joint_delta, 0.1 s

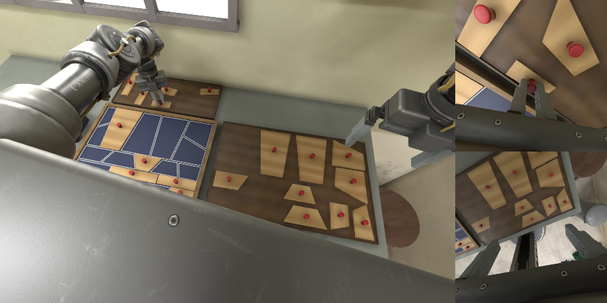R joints 132 32 -115 139 -62 22 -160, 370 -210 361, 0 1 -100, -8 -100 -1, 110. L joints 75 23 -139 22 -56 50 -39, 585 465 32, -17 -12 -98, 58 -81 0, 15. Torso joints 828. Base. Camera 111 18 703, 44 14 -89, 30 -96 0

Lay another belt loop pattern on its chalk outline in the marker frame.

R500500500500500500500500 L513509525517472476480494
